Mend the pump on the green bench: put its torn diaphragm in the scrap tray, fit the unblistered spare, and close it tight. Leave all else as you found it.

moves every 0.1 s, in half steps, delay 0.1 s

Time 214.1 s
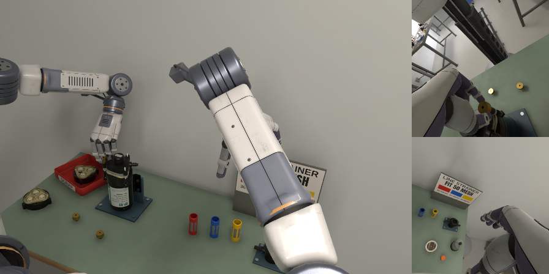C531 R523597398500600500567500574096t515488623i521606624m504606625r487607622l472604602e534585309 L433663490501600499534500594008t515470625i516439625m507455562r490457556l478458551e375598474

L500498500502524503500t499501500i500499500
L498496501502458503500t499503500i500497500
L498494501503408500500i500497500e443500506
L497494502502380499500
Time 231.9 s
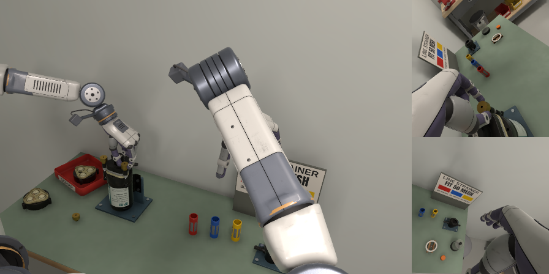C531 R523596397500600500567500574096t515488623i521606624m504606625r487607622l472604602e534585309 L450663482500600501411499546007t516468624i515437625m507455563r490457556l478458551e354596474

L502502499500624500500i502515495
L502502499500630500500e630510495
L502502499501628502500t501484495
L502500499501628502500t501482494i503516494
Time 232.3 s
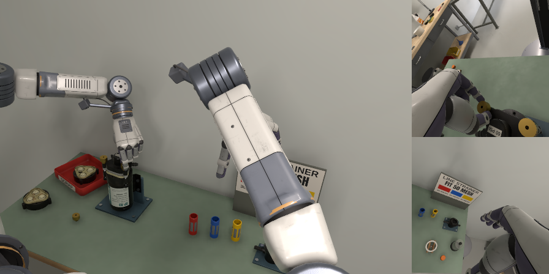C531 R523597398500600500567500574096t515488623i521606624m504606625r487607622l472604602e534585309 L450663482501600500473500596007t516469624i515438625m507455563r490457556l478458551e375601474

L500502500500618503500t500486496i502512496e600498475
L500498500501574504500t500496499i501503499
L500496500502518503500t500501500i500498500
L499494498503452500500t499502500i499497500
